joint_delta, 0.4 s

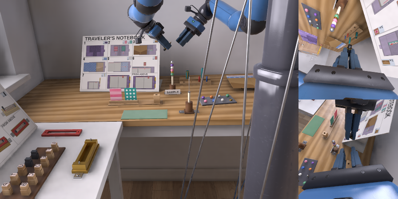R joints 16 13 92 43 -94 82, 564 -198 238, 30 62 -73, 95 -12 28, 20. L joints -21 42 44 42 -81 -84, 591 -136 224, -15 -64 -75, 98 -19 -4, 10. Torso joints 817. Base. Camera -484 621 495, 79 -47 -39, -53 -85 -5

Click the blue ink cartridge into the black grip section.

R515394586387615174500 L500498504499502930490 B500500500
